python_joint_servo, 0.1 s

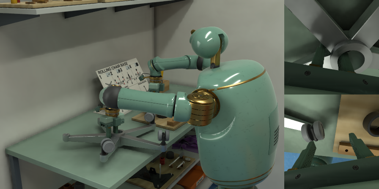R joints 107 50 -88 110 129 -108 83, 507 -209 133, 0 7 -100, 21 -98 -7, 74. L joints 112 18 -112 82 -109 89 17, 581 103 47, 1 7 -100, -31 -95 -7, 25. Torso joints 199. Base. Camera -261 1361 750, 45 -84 -31, -88 -47 -2
right.servo_j([1.866, 0.865, -1.534, 1.917, 2.252, -1.890, 1.451])
right.gripper.move(0.074)
left.servo_j([1.949, 0.321, -1.949, 1.428, -1.911, 1.553, 0.303])
left.gripper.move(0.025)
torso.move(0.199)
base.move(0.000, 0.000, 0.000)

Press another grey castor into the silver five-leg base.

right.servo_j([1.873, 1.022, -1.539, 1.982, 2.269, -1.914, 1.426])
left.servo_j([1.961, 0.314, -1.944, 1.401, -1.874, 1.555, 0.127])
left.gripper.move(0.000)
